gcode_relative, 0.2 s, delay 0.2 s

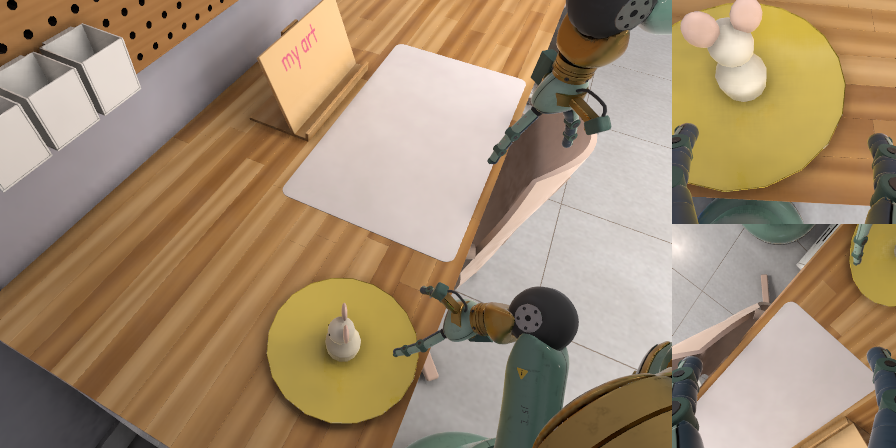R 358 7 287, 0 0 -100, 0 100 0, 83, tips 0 -50 96, 0 49 97. L 281 152 86, 50 51 -71, 71 -70 0, 83, tips 0 51 96, 0 -50 96. Camera 73 347 627, 57 -21 -79, -31 -95 3

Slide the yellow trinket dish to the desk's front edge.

T2 G91 G1 X-0.1 Y-0.9 Z0.8
